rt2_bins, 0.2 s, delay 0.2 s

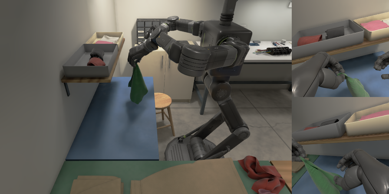R 487 -82 1092, -2 81 -58, 100 5 3, 21, tips 15 29 124, 21 65 125, 4 65 125, -13 65 122, -28 67 109. L 484 59 1142, 12 -44 -89, -99 -11 -7, 0, tips 15 -43 123, 20 -57 125, 4 -54 125, -13 -52 121, -28 -54 109. Base. Camera 430 1033 1538, -1 -84 -55, -100 1 0

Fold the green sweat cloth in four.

0 126 121 121 136 130 128 199 128 128 128 128 128 128 128 128 128 128 128 128 128 128 128 127 129 135 153 129 128 255 128 128 128 128 128 128 128 128 128 128 128 128 128 128 128 128 128 128
